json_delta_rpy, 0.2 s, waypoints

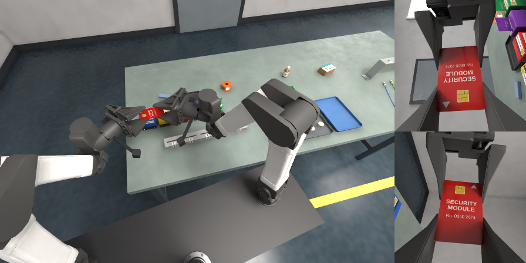R 435 -29 1012, 65 76 -3, 6 0 100, 53. L 439 16 1012, 57 -82 -2, -6 -2 -100, 53. Camera 19 -24 1493, 50 -19 -84, -35 -94 0

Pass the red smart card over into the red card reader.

{"right": {"position": {"x": 0.0, "y": 0.0, "z": 0.1}, "rotation": {"roll": 0.0, "pitch": 0.1, "yaw": 0.0}, "grip": 0.66}, "left": {"rotation": {"roll": -0.1, "pitch": 0.2, "yaw": 0.0}, "grip": 0.92}}
